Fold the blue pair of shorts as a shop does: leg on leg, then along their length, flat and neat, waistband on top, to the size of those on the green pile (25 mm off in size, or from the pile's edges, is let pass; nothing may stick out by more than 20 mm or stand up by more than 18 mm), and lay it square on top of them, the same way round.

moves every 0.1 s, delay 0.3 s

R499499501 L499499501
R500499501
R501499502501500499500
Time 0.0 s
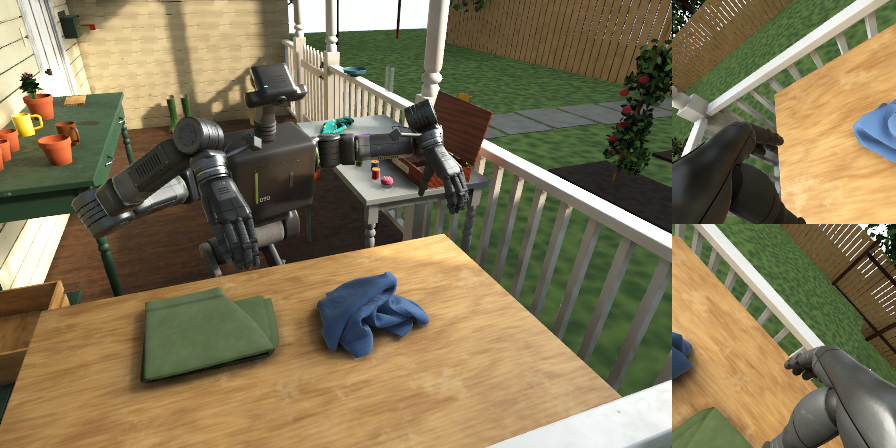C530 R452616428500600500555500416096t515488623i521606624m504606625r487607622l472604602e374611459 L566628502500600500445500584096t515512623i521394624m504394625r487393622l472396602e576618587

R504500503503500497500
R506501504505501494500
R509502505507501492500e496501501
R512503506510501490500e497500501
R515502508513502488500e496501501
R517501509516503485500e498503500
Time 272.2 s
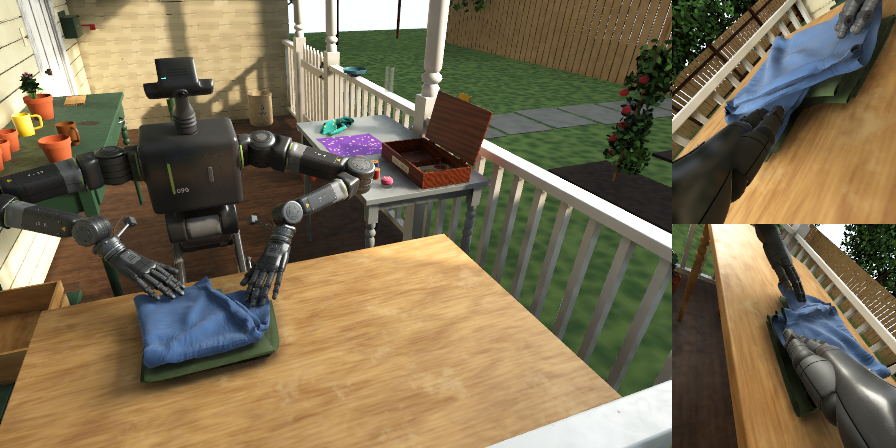C530 R378686481515599494593484466029t556603574i526641600m504653602r482645598l461621588e272626503 L452689486495598482529519594031t555396574i527356597m504345599r482355597l461379588e519640572

R501505500 Lm501509510
R501506500
R500505500500500501500 Lm501510511
Ri501503496
R500501500i501503496 Lr499500500
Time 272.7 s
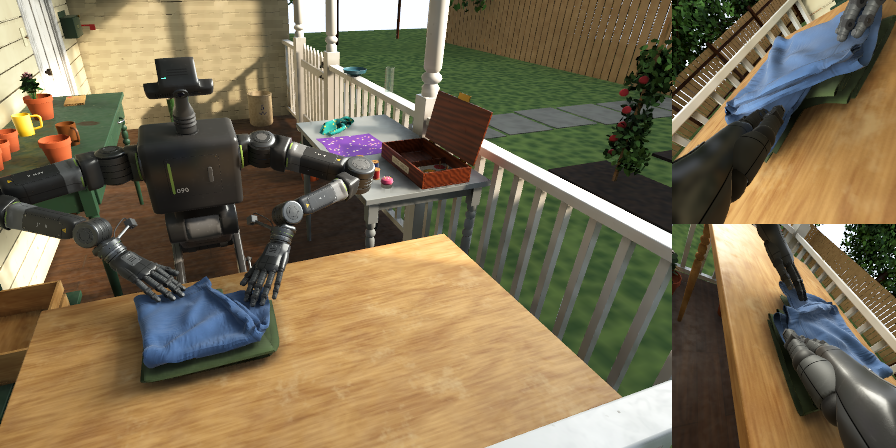C530 R378687481515599494592484466029t556603574i526642599m504654601r482645598l461620588e272627502 L452689486495598482529519594030t555396574i527357597m504345600r482355598l461379588e519640572

Ri501503495r500499500 Lm501511511r500500499
Ri501502496m500498503
R502501501i501502495
R504501502501501501500 Lm501511511
R506501503501502501500i501502495 Lr500500501
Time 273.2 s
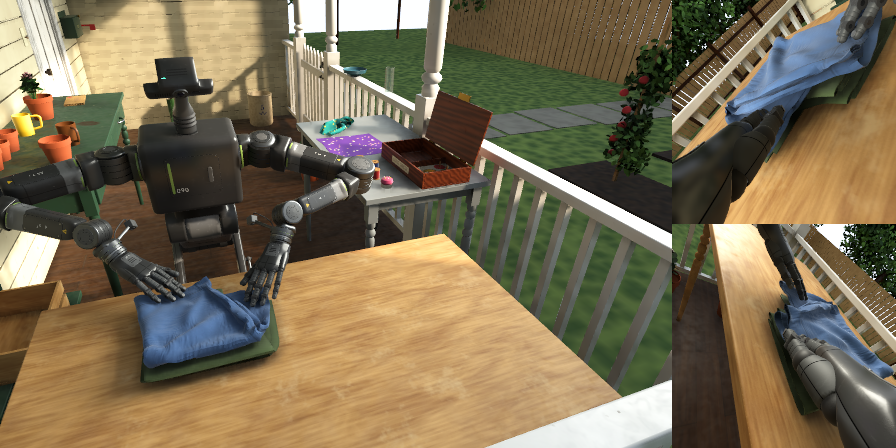C530 R378688481515599494592484466030t556603574i526643598m504655600r482645597l461620588e272627502 L452689486495598482529519594030t555396574i527357597m504346601r482355597l461379588e519640572

R507501503i500500501m501497503
R507501503500502501500i500500502m501497504r500500501 Lm501512512
R508501504500502502500i499498504 Li500500501r500501500
R508501504501502502500
R508501504501502501500m502498502r500499501
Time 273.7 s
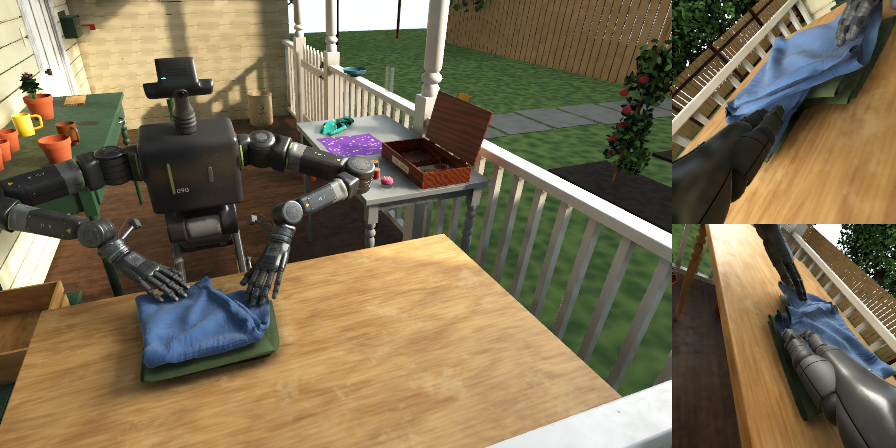C530 R380688482516599493591483463031t556603574i527645594m503654601r482645597l461621588e274628500 L452689486495598482529519594030t555396574i527357597m504346601r482355597l461379588e519640572

R508501504501502501500 Li500499499
R508501504501502502500 Lm502513512
R508501504501502502500i501499500m502496503 Li500499498
R508501504
R507502504500501501500 Lm501513513
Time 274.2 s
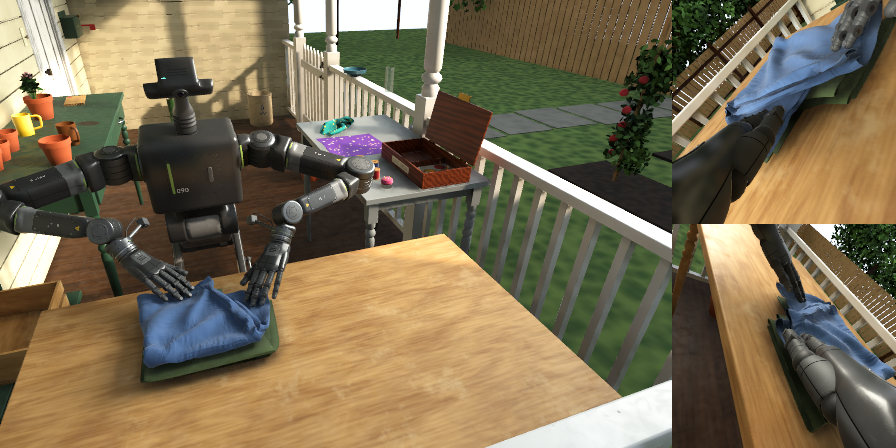C530 R384688483515599493590483459030t556603574i526644597m504654601r482645598l461621588e277630497 L452689486495598482529519594031t555396574i527356596m504346601r482355597l461379588e519640572

R506502503500501502500m503497503 Li500499498
R504501503501501502500m503497504
Rr501500500 Li500499497
Li500499497m502513513
Li500499496
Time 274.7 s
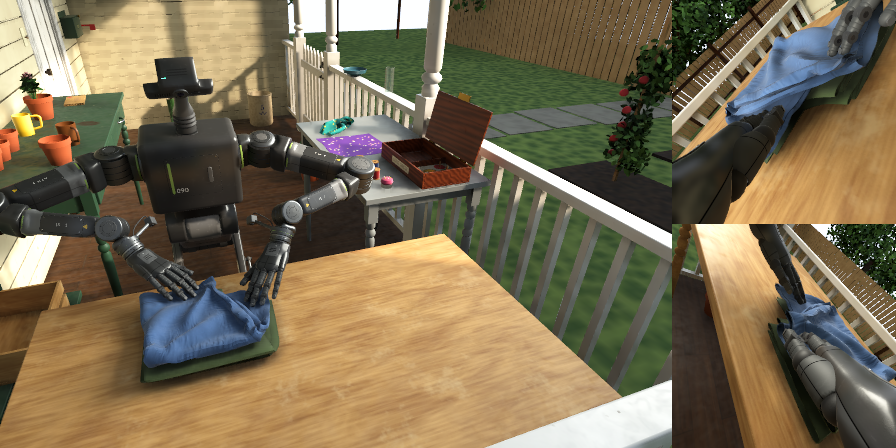C530 R387688484515599492588483456029t556603574i527643597m504653601r482645598l460621588e280632495 L452689486495598481529519594030t555396574i527357598m504346601r482355597l461379588e519640572

L501506502i500498495l499498497
R501502501 Li501497494
Rm503498503 L500505502i500500501
Li500502504m501514513l500498497
Li500502504
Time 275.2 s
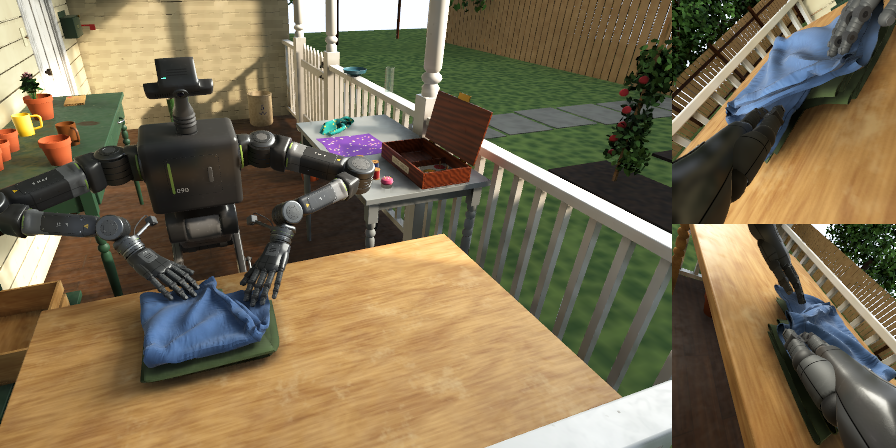C530 R387688484515599492588483456029t556603574i527643597m504653602r483645597l460621588e280632495 L452689486495598481529519594031t555396574i527355593m505346601r482355597l460379588e519640572

R501499501 L501501502i500501502
R501495501r499500500l500499500 L502496503505501499500
R500488500501499502500 L502487502505502499500
R499483500501498502500 L503479501505502499500
R497481499l499504495 L502475500504502499500m500507506
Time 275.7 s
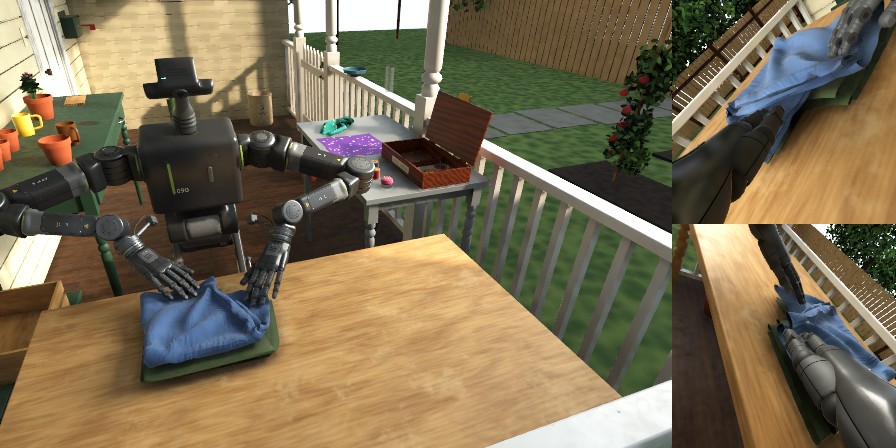C530 R387687484515599493588484456029t556603574i527643597m505653603r483645597l461621588e280631494 L453688486495598482530518594029t555396574i527356597m505349604r482355597l461379588e519639572

R496483498500498501500m498502498 L502476499503502499500m499499500
R494489497m498502497 L500484496502504500500m499492493
R492495495500499500500 L499492493501506500500m499491491
R490498493500499500500 L496497487500507501500m499492492
R488499492 L493499482499508501500m500494494
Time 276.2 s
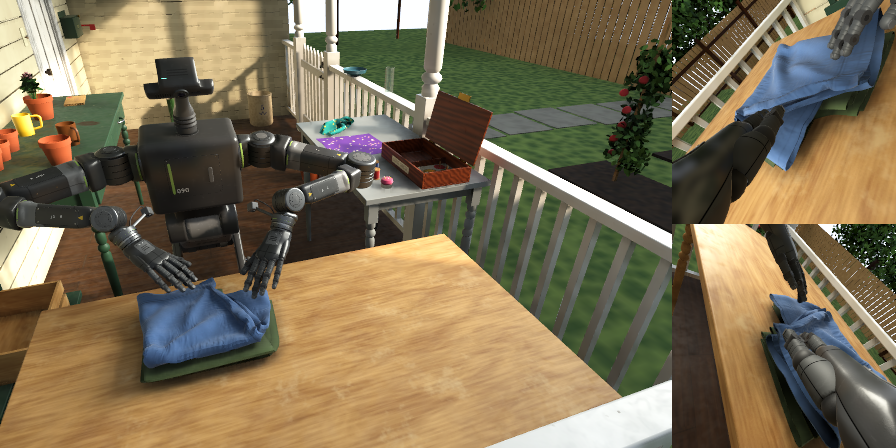C530 R385680483513599494590486458029t556603574i527643597m505653603r482645597l461620588e279627496 L454678485496599488534513593025t555396574i527356597m505356611r482355597l461379588e520634570

R485499491500499500500 L490499477499508501500m500497497
R484500490500498499500 L488499473499508500500e491499473
R484499489 L486499472499508500500
R484499490500499499500 L485500471499508501500
R485499491500499500500 L485501473499508501500
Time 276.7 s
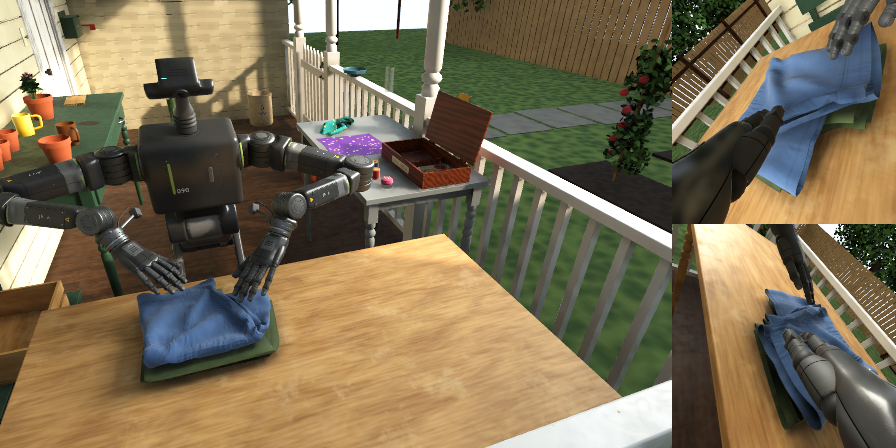C530 R379679479514599494591485460029t556603574i527643597m505653602r482645597l460621588e273625502 L450678475493599489546513588030t555396574i527356597m504347602r482355597l461379588e516634561

R486499491499498500500 L486500475499508501500
R489500493 L487501480498507501500
R491503495500499499500 L488504485498505501500
R494508497 L490511490
R495513498500500499500 L492518492
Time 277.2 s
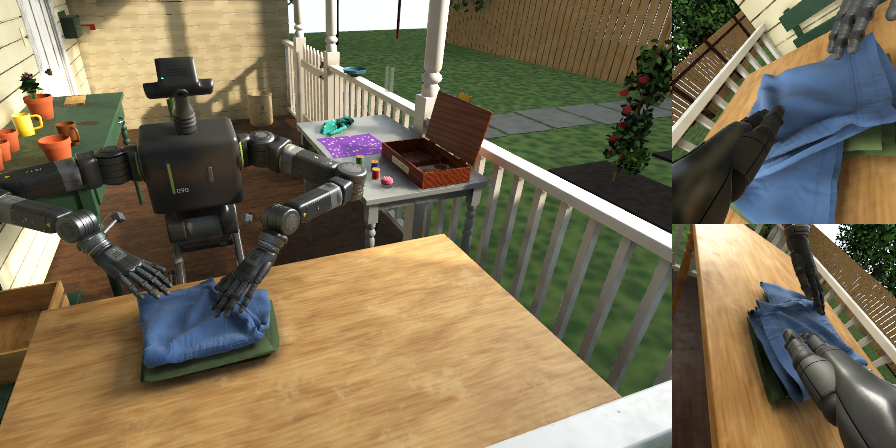C530 R372679474515599494591484463029t556603574i527643597m505653602r482645597l460621588e269625507 L442678463490599489557515581030t555396574i527356597m504347602r482355597l461379588e511635549

R496513499 L493519495499500501500
R498510500 L496515497
R499506501 L497508500
hold
L500500501
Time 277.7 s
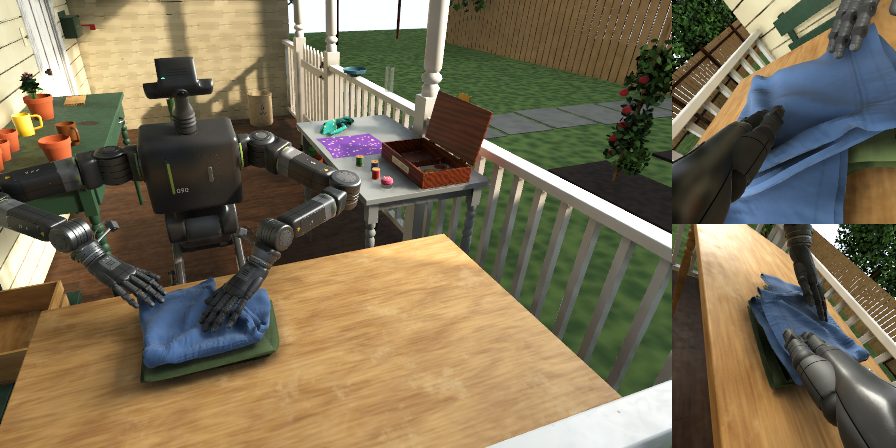C530 R369685472516599494591483463029t556603574i527643597m505653602r482645597l460621588e267626509 L437686457488599487560517578030t555396574i527356597m504347602r482355597l461379587e506640543

hold
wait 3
R501503501
R501506501
R500509501l500499500
R499508501
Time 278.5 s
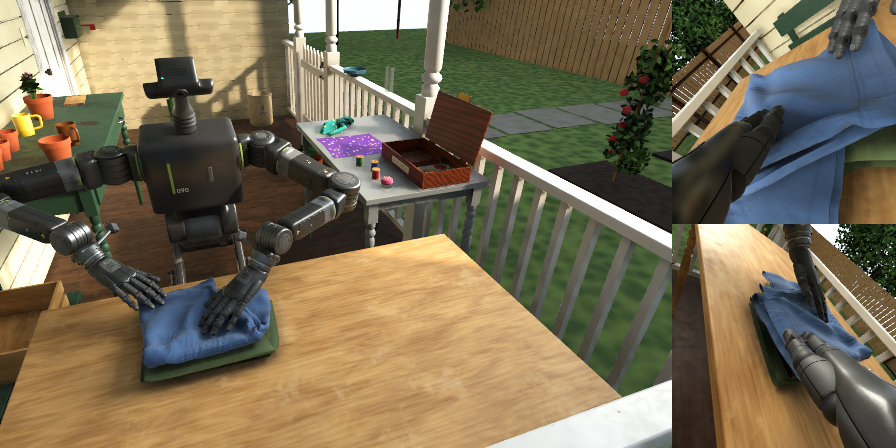C530 R369686472516599494591483463029t556603574i527643597m505653602r482645597l460621588e267627509 L437687457488598487560518578030t555396574i527356597m504346602r482355597l461378587e506641543

R500507501500500500500r501500500
R500504501i499500501m500498504l499504495 Ll499498497
hold
R500502501m499496506 Lm501501501
R500503501r500499502
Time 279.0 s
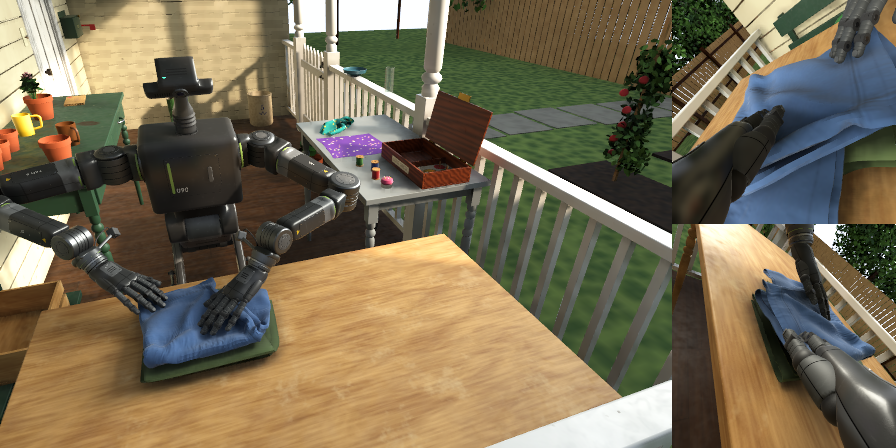C530 R369689472518598493591481463032t556603574i527644595m505656598r482646596l461619590e267628509 L437687457488598487560518578030t555396574i527356597m504346602r482355597l460378587e506641543

Ri500499502m499494506r500498502
hold
Rm500495506
R500504501m500495504
Ri500499501m500496504
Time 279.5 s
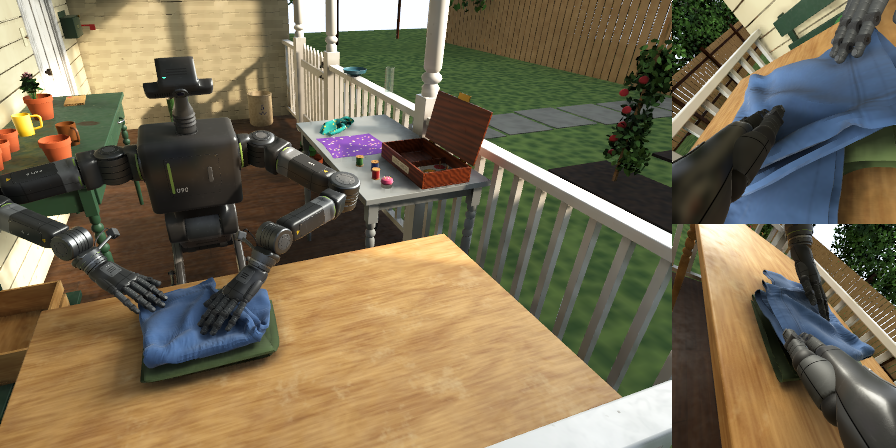C530 R369689472519598492591480463031t556603574i527644597m504655601r482645597l460620588e267628510 L437687457488598487560518578030t555396574i527356597m504347602r482355597l460379587e506641543

Ri500499500m500496503 L500499500500500500500
Rm500496503 L501497500498500500500
Rm500496502 L501497500496500500500
Rm499497501 L501501500
Rm499497500 L500505500
L500504500
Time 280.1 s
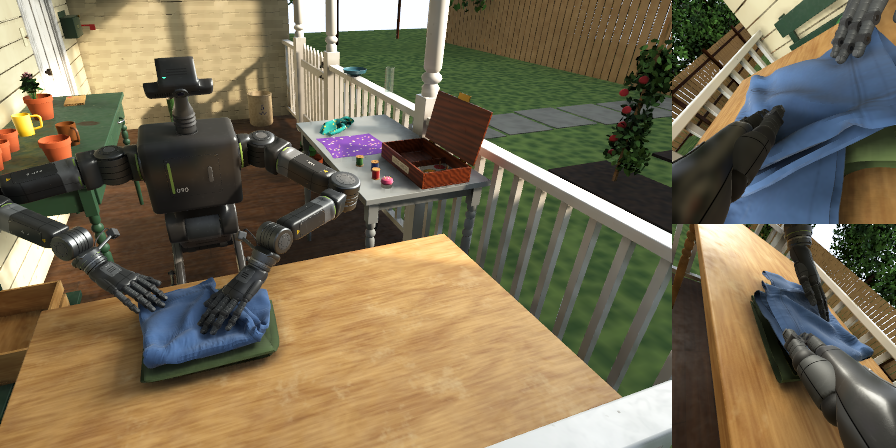C530 R369689472519598492591479463031t556603574i527643596m504655600r482644597l460621588e267628510 L437686457488598484559520578030t555396574i527356597m505347602r482355597l460379587e506641544

R499503501m500498502 Lm499500500
Rm500499502r501499502 L500500501
R499504501i500499502 L501500501
Rm500497504 L502501500
Ri500498503m500496506 L503500500
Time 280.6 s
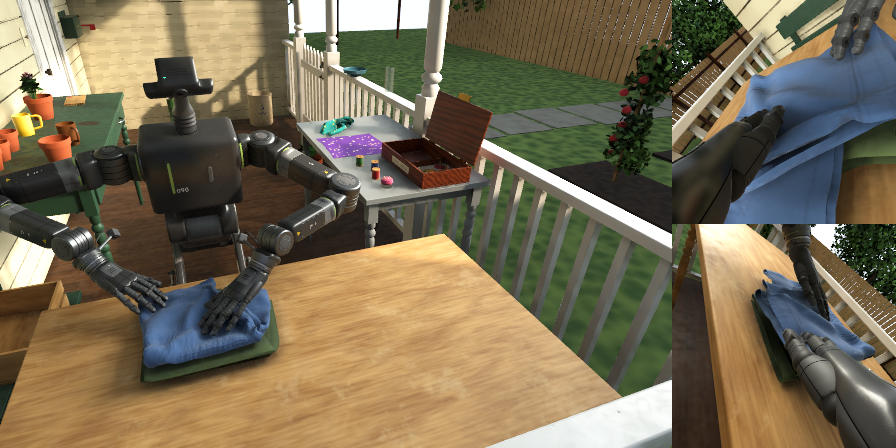C530 R369689472518598493591480463031t556603574i527644595m504656597r482645597l460621588e267628509 L437688457488598483560521578030t555396574i527356597m504347602r482355597l460378587e506642544

Rm500495507 L505500500
R500504501i500497503m500494509 L508500499
Rm499492510r500497503 L509501498
Ri499497503m499491510 L509501499
Rm499491510 L509500499
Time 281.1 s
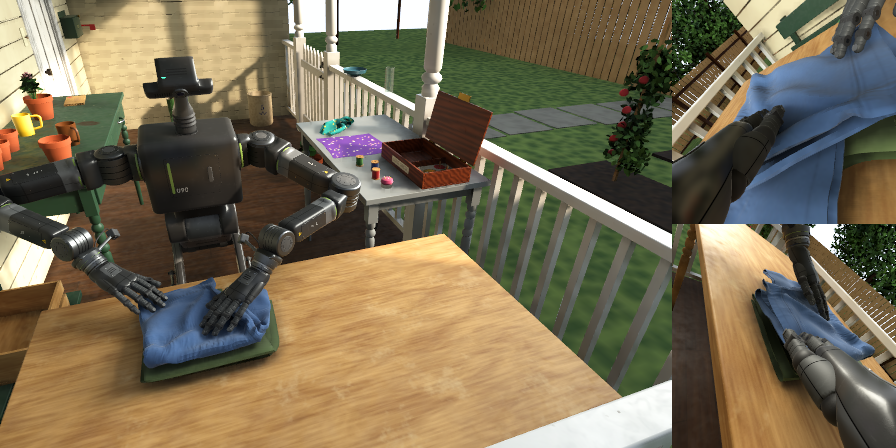C530 R369690472519598492591480463032t556603574i527644596m505656598r483646597l460621588e267628510 L439688456488598483560521577030t555396574i527356597m505346601r482355597l460378587e507642545

Ri500497503m500491510 L510500499r500500501
Rm500491510 L510501498i499501500m499502502
Ri500498503m500491510 L509501498
Rm500490510 L509500498m499502503
R499504501m500490511l500499500 L509501499
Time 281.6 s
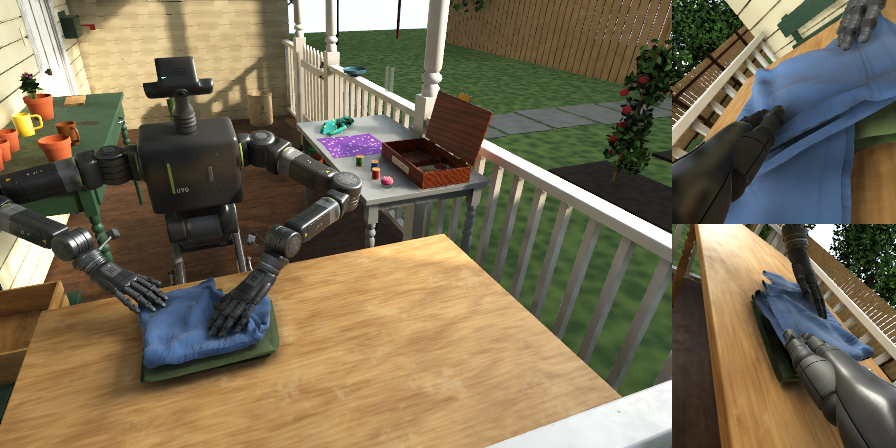C530 R369689472520598492591479464030t556603574i527643597m504655600r482644598l460621588e267628510 L443688455488598483560521577030t555396574i527356597m505346601r483354597l460378587e507642546

L509501499
Rm500490511 L509501499m499503503
Rr501499501l499504495 L510501498m498503503r499501501l500498497
Rm500489511 L509501498m498503503
Ri500499501 L509501499m498503504
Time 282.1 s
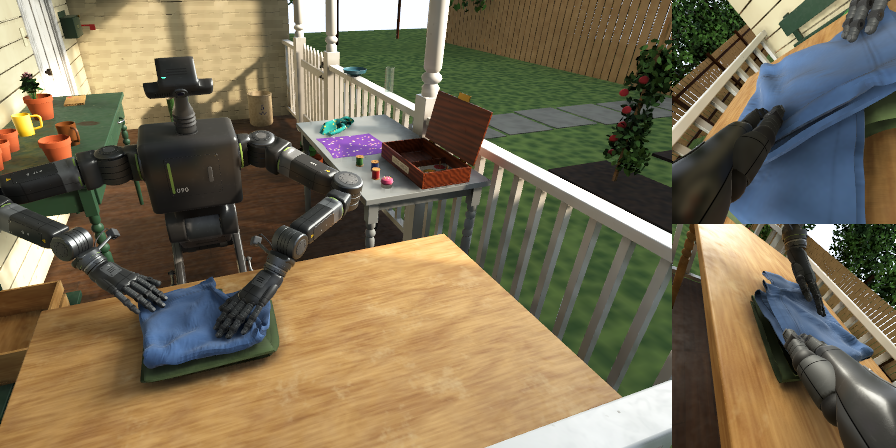C530 R369689472520598492591479464030t556603574i527643598m504654601r482644598l461618591e267628510 L447688454488598483560521577030t555396574i526357596m505346601r483355597l460378586e508642547

Rr500500501 L508501499i500501501m498504504l499498496
R499504501m500489511 L507501499l499498496
Lr499501501l498498495
Rm500488511r500501499 Li500500501l498498496
Ri500499500r500501498 Ll498498494
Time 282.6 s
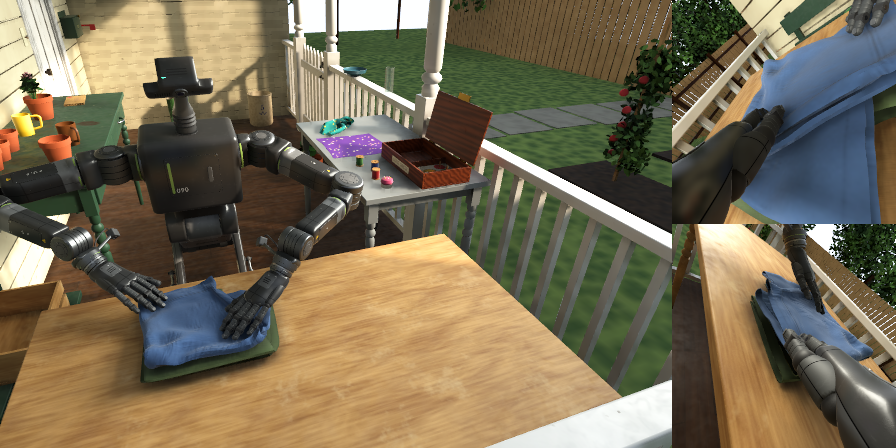C530 R369689472520598492591479464030t556603574i527643598m504654601r483645598l460620588e267628510 L450688454488598483560521577030t555396574i527357596m505346601r482355597l461377586e508643548

Rr500501497 Ll498497493
R499505501 L502501500m498504504l498497493
Rm500488512r500501498 Lr500501500l500500499
Ri500500501 Li500501501l501503505
R499503502r499501497 L501500501l501504507
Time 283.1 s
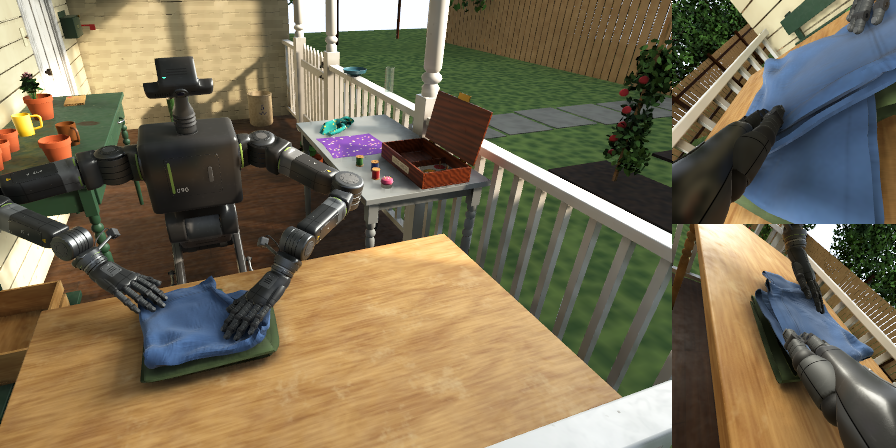C530 R369689472519598492591479464030t556603574i527643597m504654601r483644599l460621588e267628510 L451688453488598483560521577030t555396574i527356597m505346601r482355598l459374579e508643548

R499498502502501504500r499502495l500502497 L501495501501498500500m498503505l501502505
R500490502502502504500r499503494 L500488502501497501500r500500501
R501481501501503503500r500503494 L499480502501496501500m498503504l501501502
R502475501501504502500i500501499m500493507r500500501 L497476503500495501500r500499500l500501501
R503477498500506500500m500499502r500499503 L497480502499493501500i500499499m501501500
